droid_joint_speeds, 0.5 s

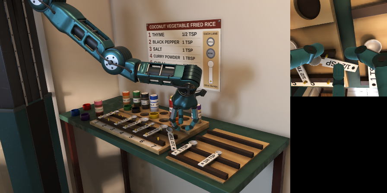R joints 3 41 43 46 -105 75, 537 75 77, -13 14 -98, 31 -94 -17, 33, tips 0 -34 152, 17 10 152, -17 10 153. Torso joints 811. Base. Camera 703 -850 479, -30 91 -28, 95 29 -7

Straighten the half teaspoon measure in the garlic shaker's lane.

[0.09, -0.25, 0.55, -0.07, 0.37, 1.46, 0.78, 0.000, 0.000, 0.000, 0.000, 0.000, 0.000, 0.000, 0.000, 0.000, 0.000, 0.000, 0.000, 0.000]
